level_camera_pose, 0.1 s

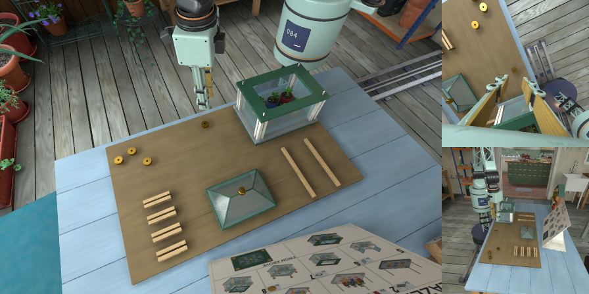R -49 519 482, 2 100 1, 15 -1 99, 42. Base. Camera 680, -1 86 50, 100 1 0
R488630370502600501515499599042 B500500500

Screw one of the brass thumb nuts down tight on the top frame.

R485642370500600499512501599042
